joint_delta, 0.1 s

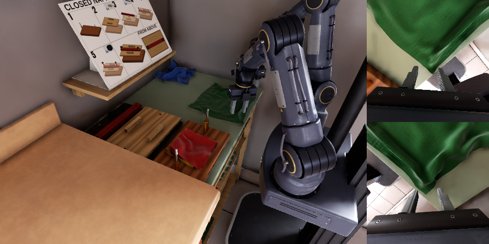R joints -39 19 -69 120 -2 44 -76, 334 -350 63, -2 -2 -100, 77 -64 0, 44. L joints -49 45 2 99 -20 52 14, 336 -112 63, 3 0 -100, -78 -63 -2, 44. Torso joints 438. Base. Camera 161 797 680, 35 -71 -61, -89 -45 1

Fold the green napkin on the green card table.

R533516550464500516442500 L534512520464483522408500
